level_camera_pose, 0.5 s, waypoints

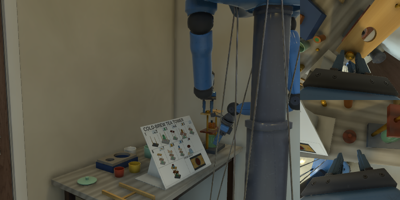R 389 417 1541, -34 89 29, 37 -16 92, 44. L 368 260 1695, 0 100 0, 100 0 -8, 35. Base. Camera 531, 0 11 99, 100 0 0
R597604635466589529537484592044 L592565674500600500600500492035 B500500500

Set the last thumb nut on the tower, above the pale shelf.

L591558674502600502600498500035
